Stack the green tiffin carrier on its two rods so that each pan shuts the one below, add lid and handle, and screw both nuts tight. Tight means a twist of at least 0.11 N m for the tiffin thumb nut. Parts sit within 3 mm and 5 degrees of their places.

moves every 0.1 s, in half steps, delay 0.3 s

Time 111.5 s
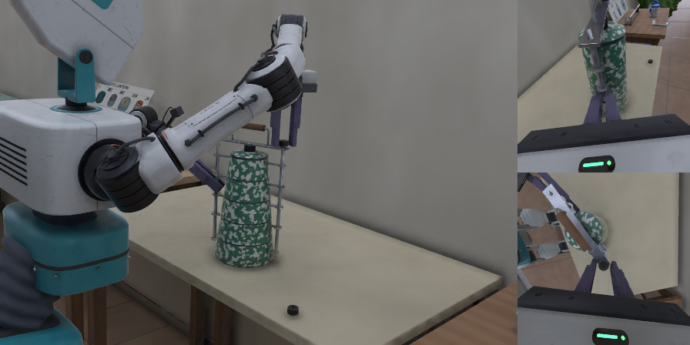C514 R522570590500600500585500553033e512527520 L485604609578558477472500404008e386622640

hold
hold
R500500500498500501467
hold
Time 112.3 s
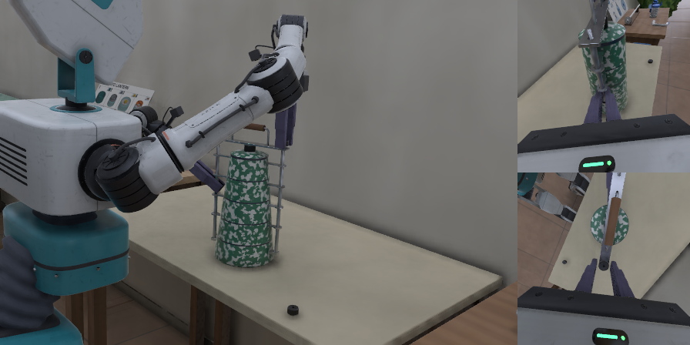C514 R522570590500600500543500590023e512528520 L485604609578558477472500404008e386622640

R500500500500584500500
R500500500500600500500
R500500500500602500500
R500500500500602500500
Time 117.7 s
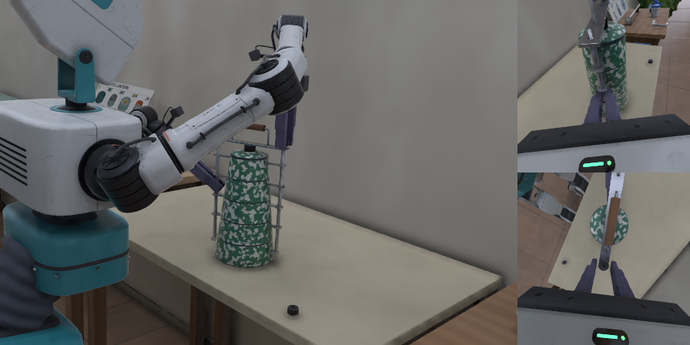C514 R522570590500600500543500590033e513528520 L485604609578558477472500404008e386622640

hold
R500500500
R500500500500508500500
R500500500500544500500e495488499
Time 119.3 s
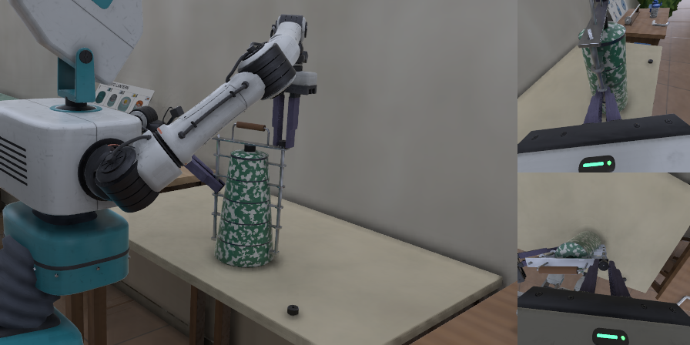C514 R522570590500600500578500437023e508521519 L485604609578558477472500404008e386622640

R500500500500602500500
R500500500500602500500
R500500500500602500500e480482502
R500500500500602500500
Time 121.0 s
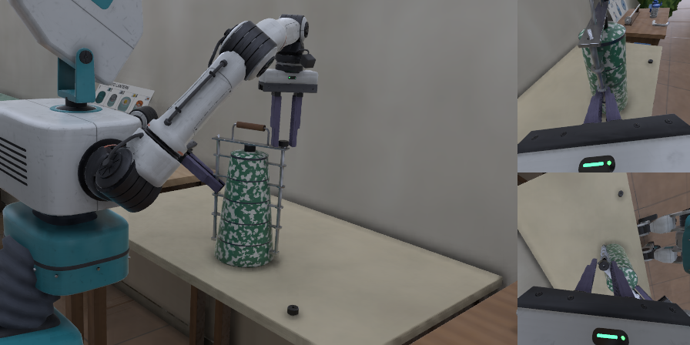C514 R522570590500600500404500472033e499513519 L485604609578558477472500404008e386622640

R500500500500412500500
R500500500500398500500
R500500500500398500500
R500500500500396500500
R500500500500396500500
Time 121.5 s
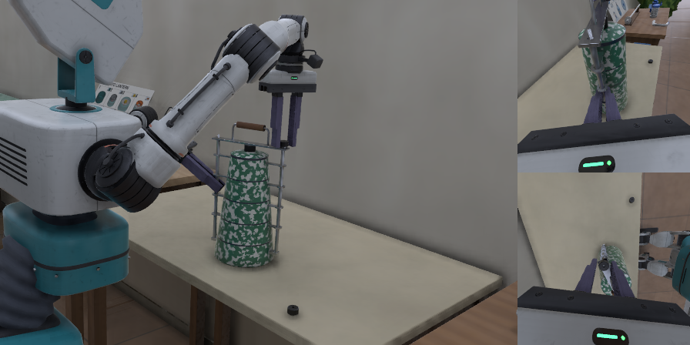C514 R522570590500600500425500434033e502516519 L485604609578558477472500404008e386622640

R500500500500398500500e511510498
R500500500500398500500
R498498501500396500500
R500500500500396500500
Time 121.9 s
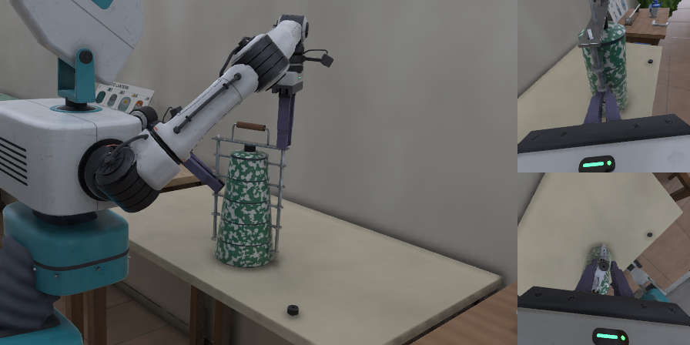C514 R522570590500600500494500400033e506519519 L485604609578558477472500404008e386622640

R500500500500396500500
R499502498500396500500
R500500500500398500500
R500500500500398500500e507510500
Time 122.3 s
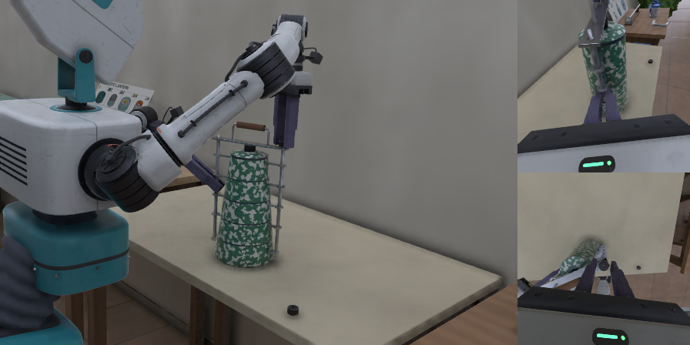C514 R522570590500600500567500426033e509522519 L485604609578558477472500404008e386622640

R500500500500396500500
R498500501500396500500
R500500500500398500500
R500500500500398500500
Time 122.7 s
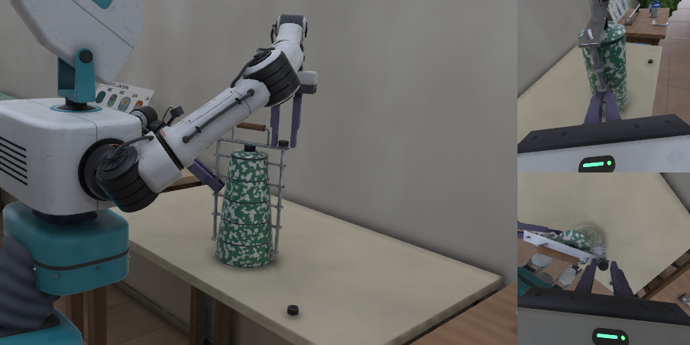C514 R522570590500600500600500496033e511525519 L485604609578558477472500404008e386622640

R500500500498396501500e503508505
R500500500498404501500e496494500
R498500501500440500500
hold
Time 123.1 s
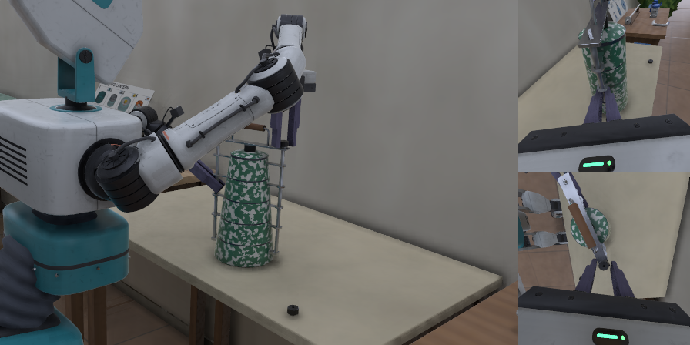C514 R522570590500600500579499561033e512528520 L485604609578558477472500404008e386622640

hold
R500500500500500500467
hold
hold
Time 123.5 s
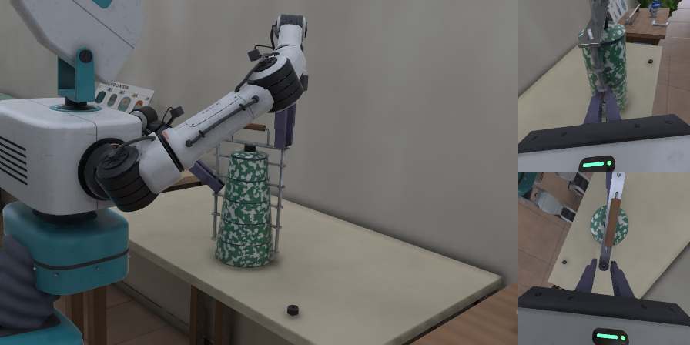C514 R522570590500600500543500590033e512527520 L485604609578558477472500404008e386622640

hold
hold
hold
R500500500500508500500
R500500500500544500500
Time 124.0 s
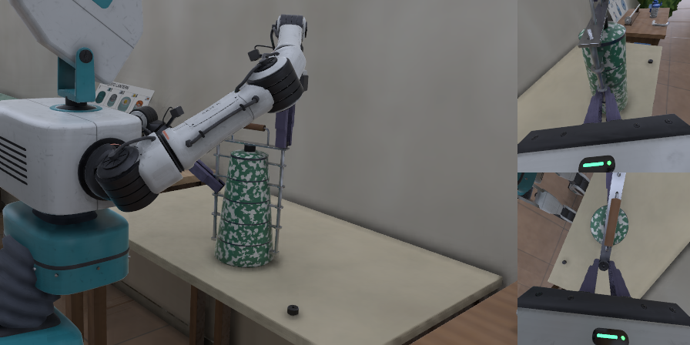C514 R522570590500600500543500590023e512527520 L485604609578558477472500404008e386622640

R500500500500582500500e489486497
R500500500500600500500
R500500500500602500500
R500500500500602500500
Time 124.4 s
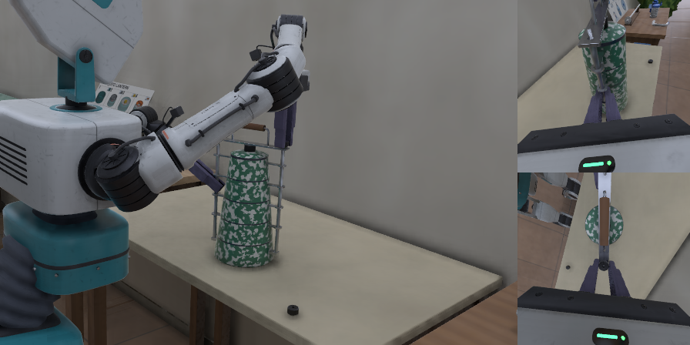C514 R522570590500600500570500572023e511526520 L485604609578558477472500404008e386622640

R500500500500602500500
R500500500500602500500e488482496
R500500500500602500500
R500500500500602500500
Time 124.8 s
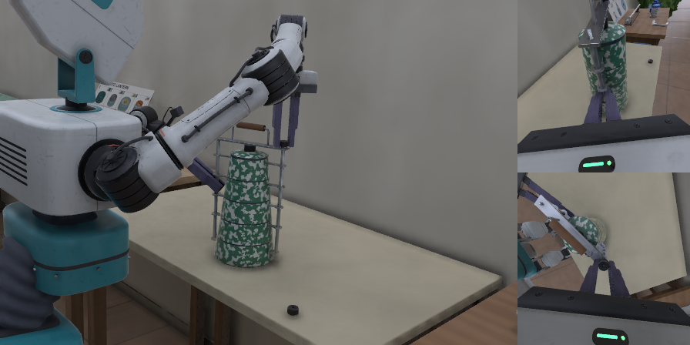C514 R522570590500600500599500511023e510524519 L485604609578558477472500404008e386622640

R500500500500602500500
R500500500500602500500e485482498
R500500500500602500500
R500500500500602500500
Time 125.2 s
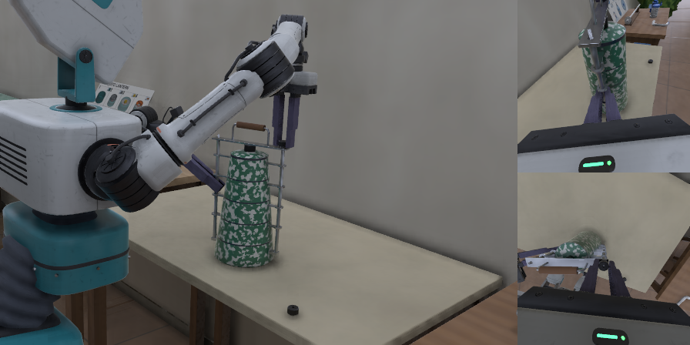C514 R522570590500600500578500437023e507521519 L485604609578558477472500404008e386622640

R500500500500602500500
R500500500500602500500
R500500500500604500500
R500498500500604500500
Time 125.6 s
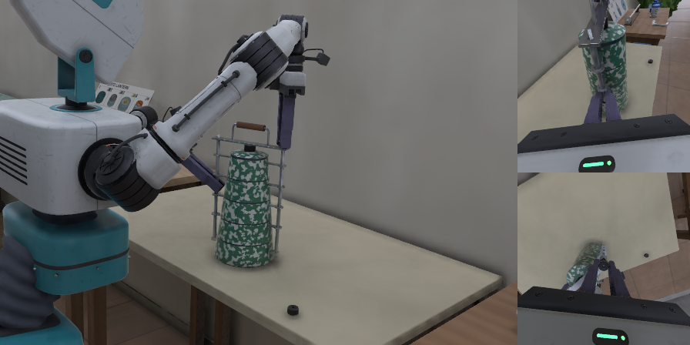C514 R522570590500600500501500400023e504516519 L485604609578558477472500404008e386622640

R500498500500602500500e492496502
R500498500500602500500e500502500
R500498500500596500514
R500498500500564500510
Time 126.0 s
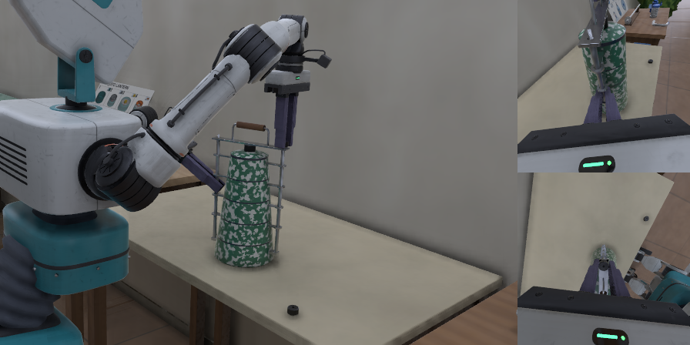C514 R522571590500600500429500429023e501514519 L485604609578558477472500404008e386622640

R500498500500528500500
hold
hold
hold
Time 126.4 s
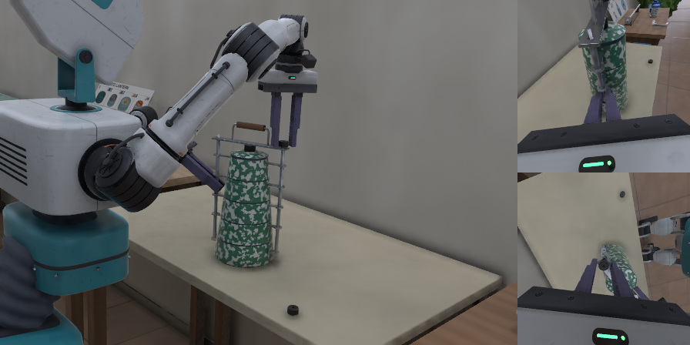C514 R522570590500600500404500471037e500513519 L485604609578558477472500404008e386622640

hold
hold
R500502500500456500500
R500502500500412500500
R500500500500398500500
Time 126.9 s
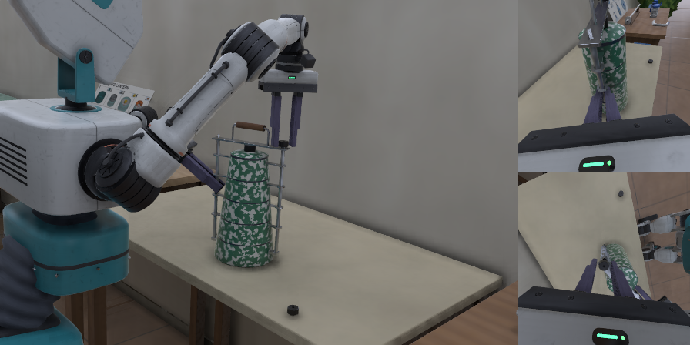C514 R522570590500600500404500471033e500513519 L485604609578558477472500404008e386622640

R500500500500398500500
R500500500500398500500
R500500500500396500500
R500500500500396500500
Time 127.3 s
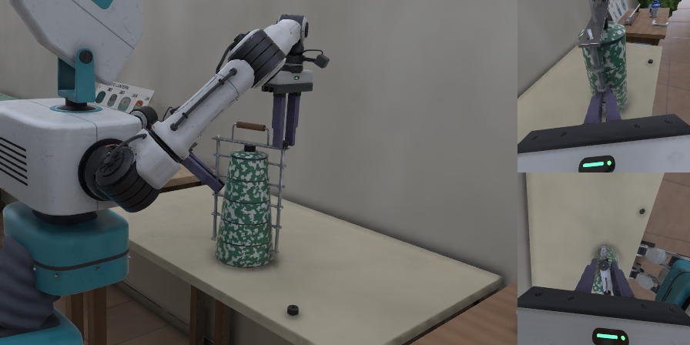C514 R522570590500600500439500421033e503516519 L485604609578558477472500404008e386622640

R500500500500396500500
R500500500500396500500e509510499
R498500501500398500500
R498500501500398500500
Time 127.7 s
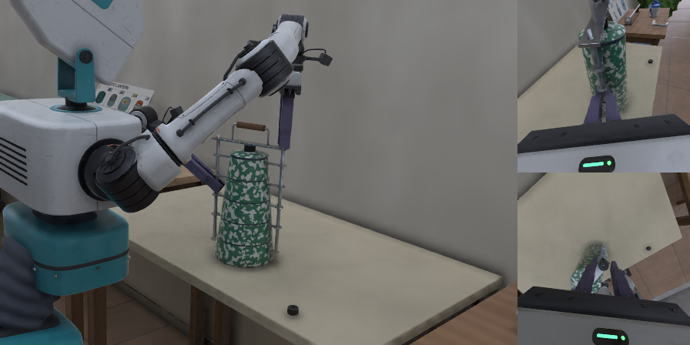C514 R522570590499600500514500401033e507520519 L485604609578558477472500404008e386622640

R500502500500396500500
R502500499500396500500
R500500500500396500500
R500500500500398500500e505510501
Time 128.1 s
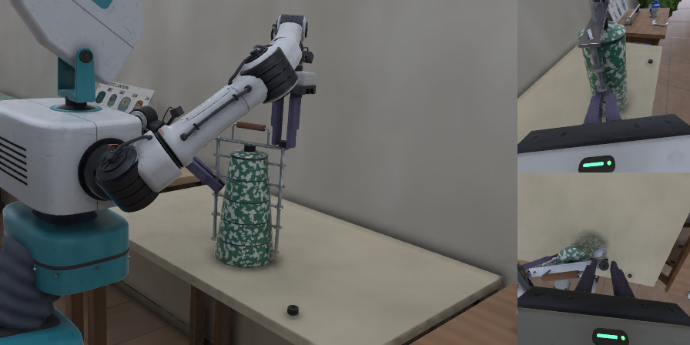C514 R522570590500600500581500441033e509523519 L485604609578558477472500404008e386622640

R500500500500398500500
R500500500500396500500
R500500500500396500500
R500500500500396500500e499496498
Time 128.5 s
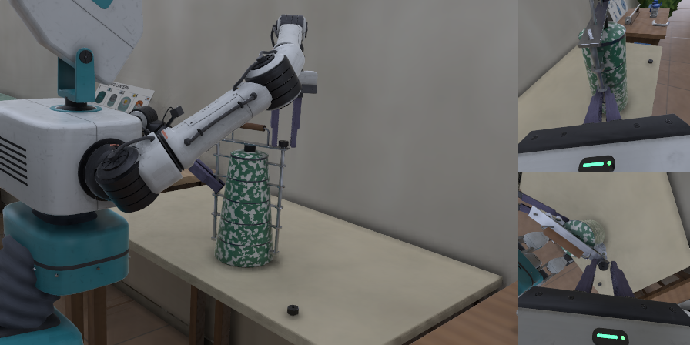C514 R522570590500600500599500516033e511526520 L485604609578558477472500404008e386622640

R498500501500404500500
R498500501500442500500
R500500500498480501500
R500500500
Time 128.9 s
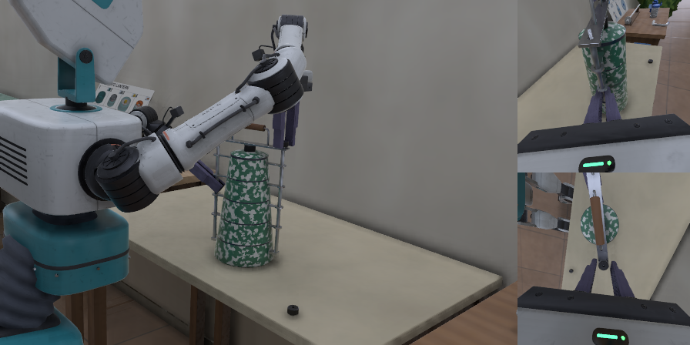C514 R522570590500600500551500586033e512528520 L485604609578558477472500404008e386622640

R500500500500500500467
hold
hold
hold
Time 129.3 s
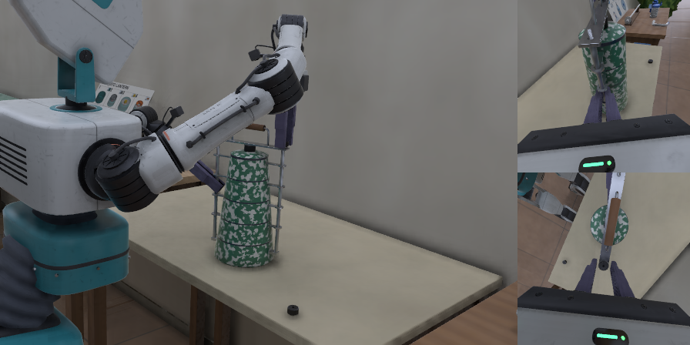C514 R522570590500600500543500590033e512528520 L485604609578558477472500404008e386622640

R498500501500508500500
R498500501500544500500
R498500501500582500500e491484496
R498500501500600500500
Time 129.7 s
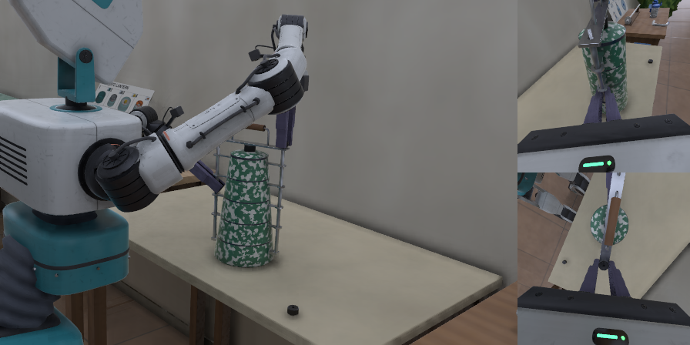C514 R522570590500600500544500590023e512528520 L485604609578558477472500404008e386622640

R498500501500602500500
R500500500500602500500
R500500500500602500500
R501500502500602500500e487484498
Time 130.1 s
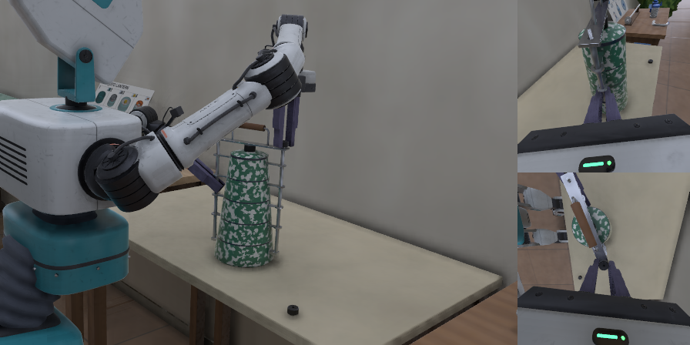C514 R522570590500600500592500539023e511525519 L485604609578558477472500404008e386622640

R501500502500602500500
R501500502500602500500
R500500500500602500500
R500500500500604500500
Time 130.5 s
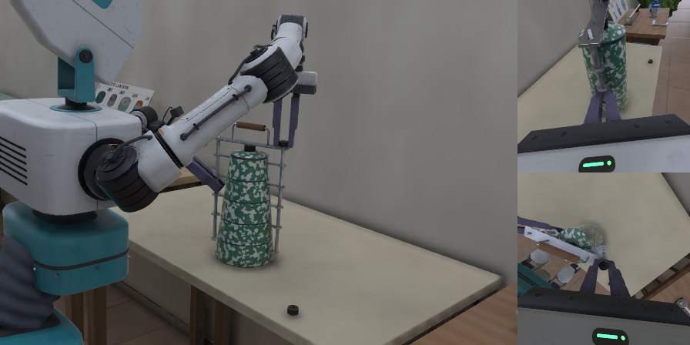C514 R522570590500600500593500463023e508522519 L485604609578558477472500404008e386622640

R501500502500604500500e482480501
R503500501500604500500
R502500499499604498500
R499498498499602498500
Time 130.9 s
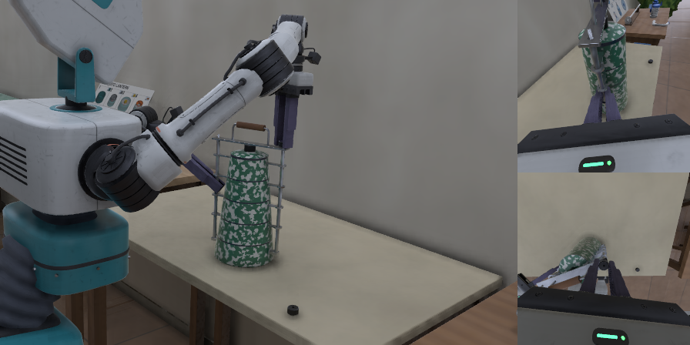C514 R522570590499600500539500408024e506519519 L485604609578558477472500404008e386622640

R499498498500602500500
R500498500500604500500
R501498502500606500500e490492503
R501498502500606500500
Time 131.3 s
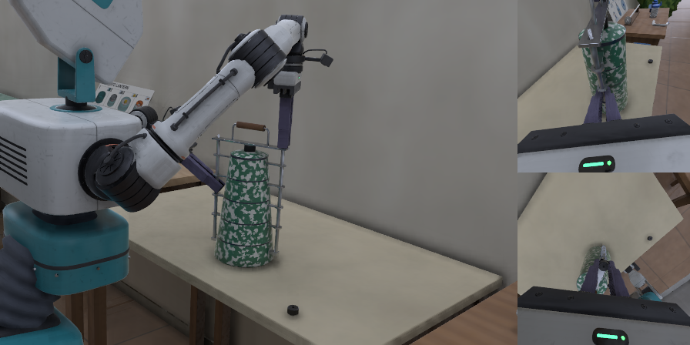C514 R522571590500600500463500407022e503515518 L485604609578558477471500404008e386622640

R501500502500598500500
R499500503500562500500
hold
hold
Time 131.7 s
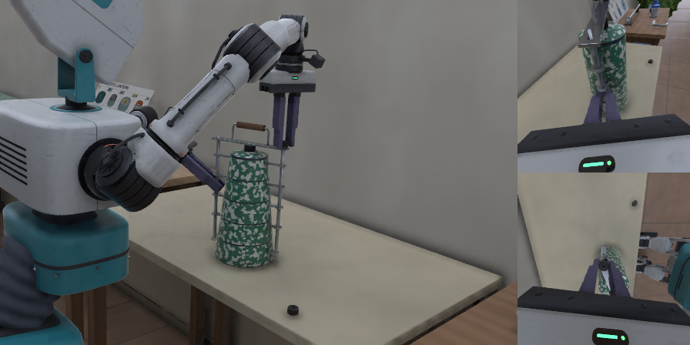C514 R522570590500600500409500459023e500513519 L485604609578558477472500404008e386622640

hold
R500500500500500500514
R500500500500500500511
hold
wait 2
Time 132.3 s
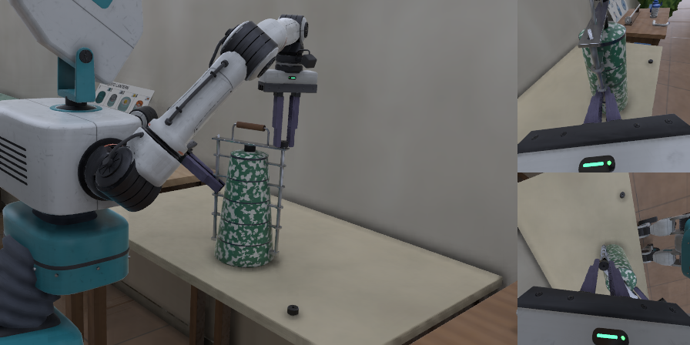C514 R522570590500600500405500468022e500513519 L485604609578558477472500404008e386622640

hold
R500500500500478500500
R500500500500442500500
R500500500500418500500
R500500500500410500500
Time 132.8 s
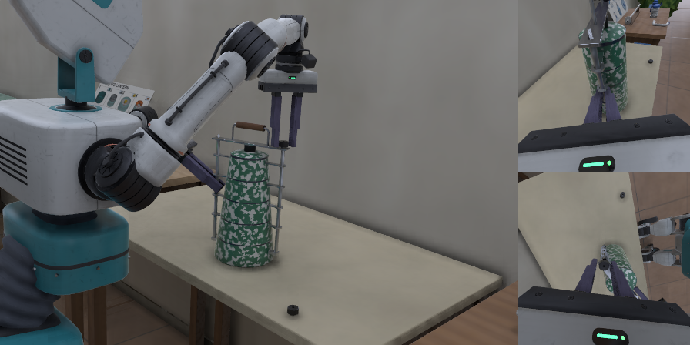C514 R522570590500600500408500461033e500513519 L485604609578558477472500404008e386622640

R500500500500410500500
R500500500500410500500
R500500500500410500500
R500500500500408500500e509510499
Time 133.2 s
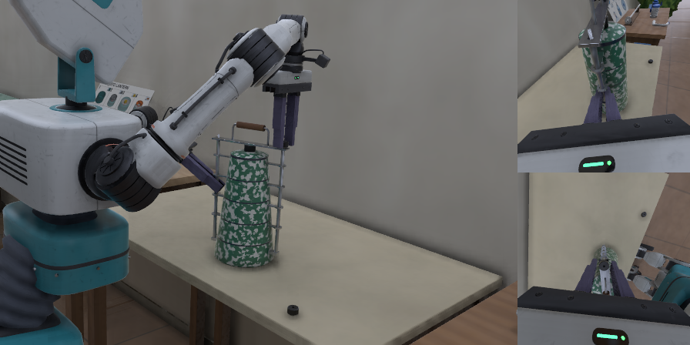C514 R522570590500600500444500417033e503516519 L485604609578558477472500404008e386622640

R500500500500408500500
R500500500500410500500
R500500500500410500500
R500500500500410500500
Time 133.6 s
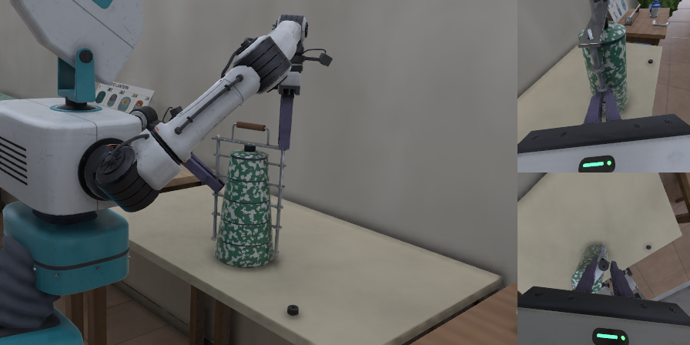C514 R522570590500600500519500402033e506519519 L485604609578558477472500404008e386622640

R500500500500430500500
R500500500500468500500
hold
R500500500500500500500
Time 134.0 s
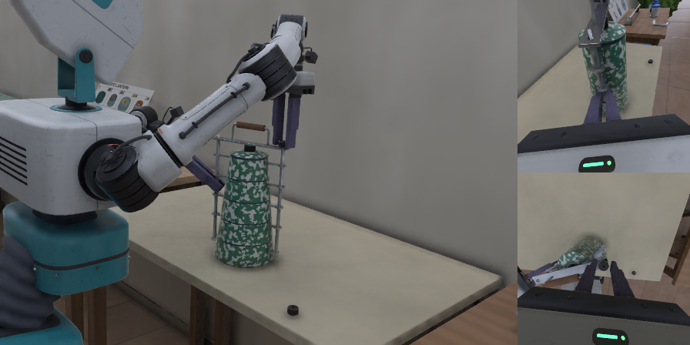C514 R522570590500600500570500429033e508522519 L485604609578558477472500404008e386622640

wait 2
R500470500
R500448496500498500500
R501480471500488500500
R505528443500478500500e525504433
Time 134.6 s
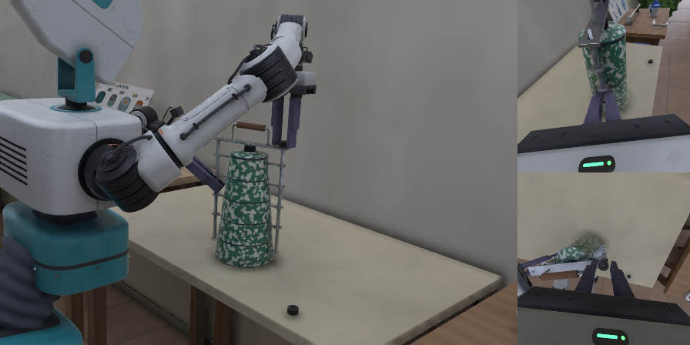C514 R522570590500600500575500434033e509522519 L485604609578558477472500404008e386622640

R508558432500472500500e534516417
R505570434500470500513e535528418
R510602424491470501500e536544425
R511636414483470503500e536554432
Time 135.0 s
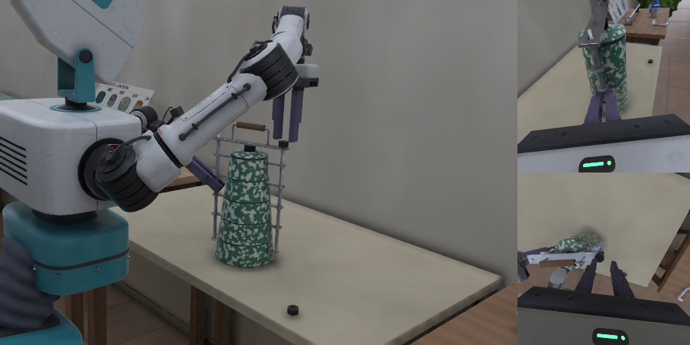C514 R523567584500600500581500441033e510521513 L485604609578558477472500404008e386622640

R503504517496504500500 L506506506499500503500
L504506502
R500506507493500497488
hold
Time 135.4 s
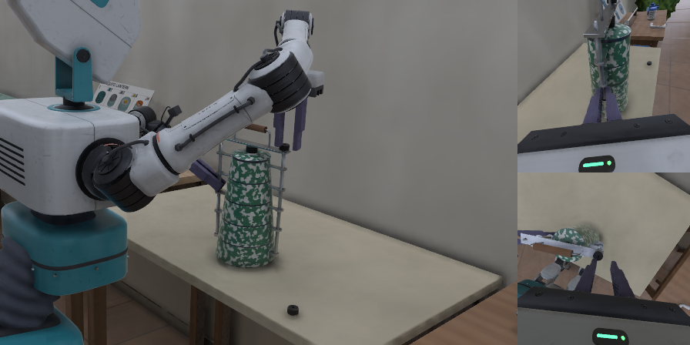C514 R524568576500599511588505453043e514524498 L486603608580556477471503404009e386623639

hold
hold
hold
hold
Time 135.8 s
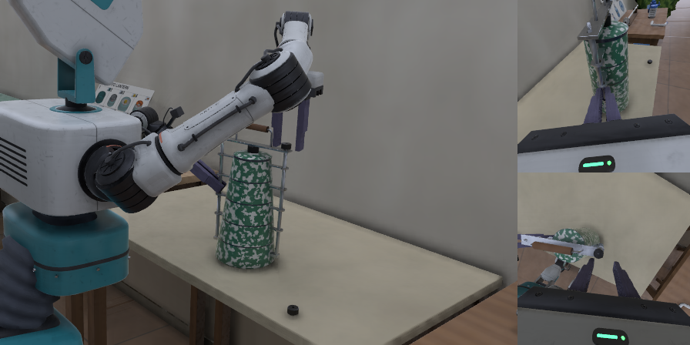C514 R524568578501600509588503452046e513524501 L486604607579557477470502405008e387622640

L500500500500500500500
hold
hold
hold
hold
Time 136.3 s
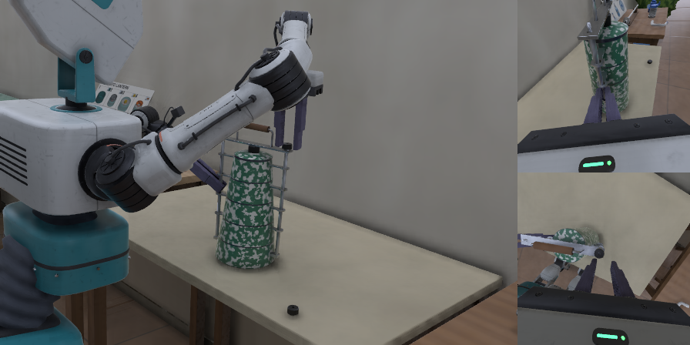C514 R524568578501600509588503452034e513523501 L487604607579557476470502405008e388622640

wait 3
R504500467500496500512 L500500500500500500516
R507502433500492500500
R509516413498484501500
R508536409496476500500
R508560420496474500500
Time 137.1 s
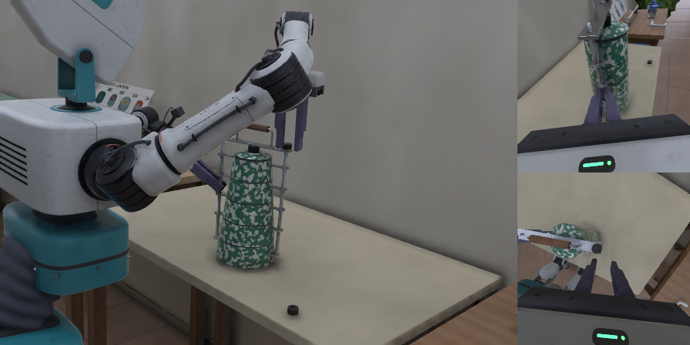C514 R524568573501600509589503454034e514524498 L487604608579557476470501404008e387622639

R508580435496474500500
R505590446495472499500e508548444
R504594449495472499500e504546449
R504594449496474500500e502552450
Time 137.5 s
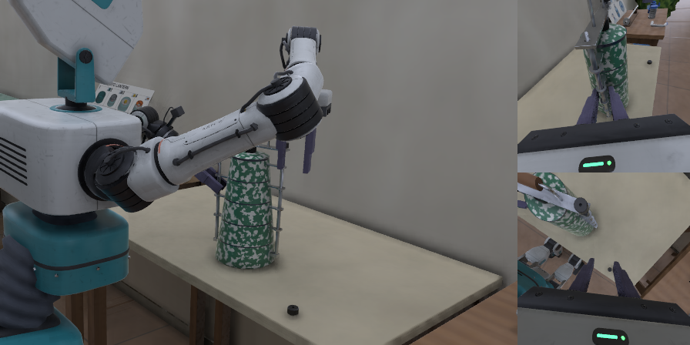C514 R526578555500600507595502470046e517532481 L487604607579557476470501405024e387622639

R504594449496474500500e499554452
R505592450496472500500e496550454
R505592450496472500500
R505594450495474499500
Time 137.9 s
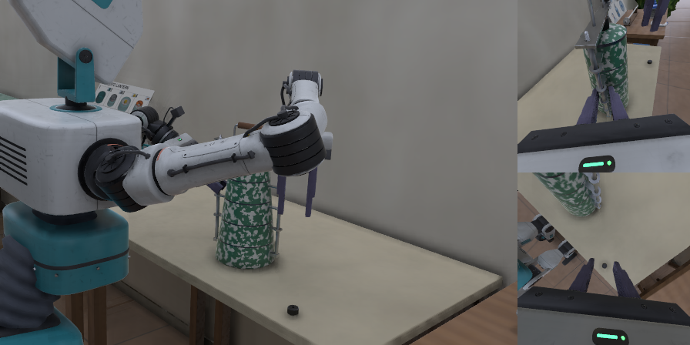C514 R528599543500600504600500491046e519543469 L487604607579557476470501405024e387622639

R505592450496476498500
R505578457497478499500
R504562465497482499500
R502536480497490499500 L500500500
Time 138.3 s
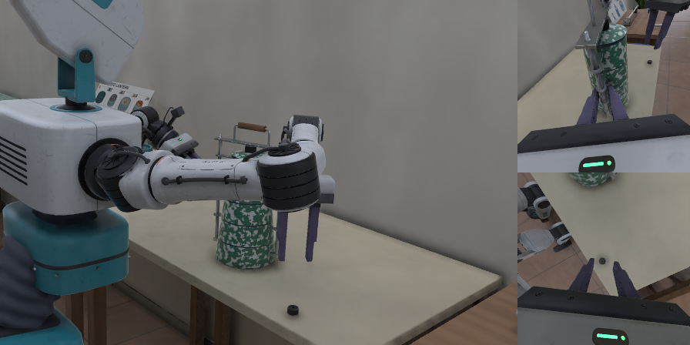C514 R529623531500600500599500514046e516557457 L487604607579557476470501405024e387622639

R501510495500496500500
hold
hold
hold
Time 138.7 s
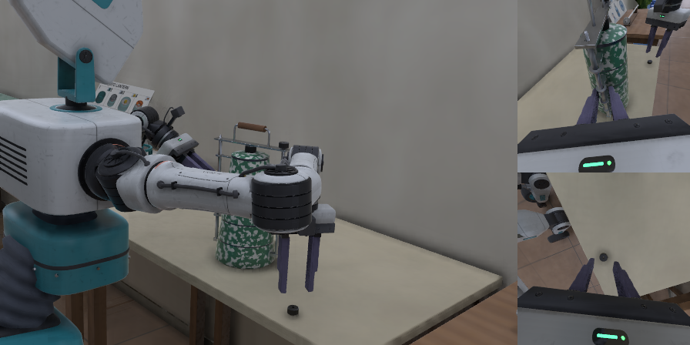C514 R530632526500600499597500523046e515562453 L487604607579557476470501404024e387622639

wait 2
R498518501 L500498500500502500500
R498536504 L500498500499504498500
R497546502501502502500 L501498502499504498500
R497546502 L501500502500506500500
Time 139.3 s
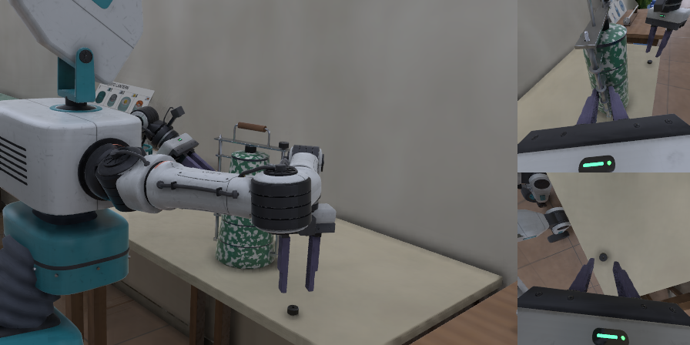C514 R530632526501600499597500523046e515562453 L487604607579557476470501405024e387622639

R498540501502500499500 L501500502500506500500
R501530502 L498500501498504501500
R500516500
hold
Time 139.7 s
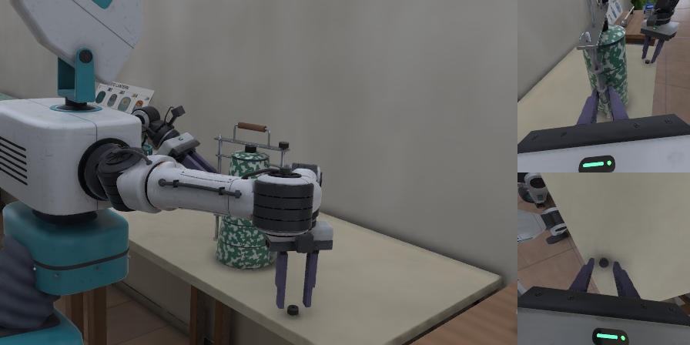C514 R529642527500600499597500523046e515563454 L487603608578557473466501406024e387622640

R500500500
R500500500500500500460 L502500499500500500476
R500500500500500500460
R500500500500500500460 L500500500
hold
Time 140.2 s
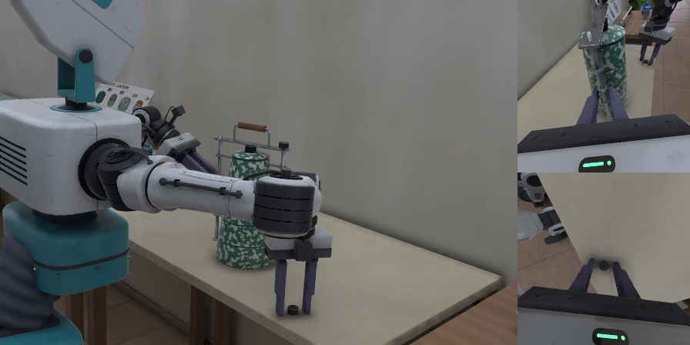C514 R529645527500600500597500523046e516564454 L486603608577557472465501406024e387622640

R500500500500500500471
hold
R500496500
R500482500
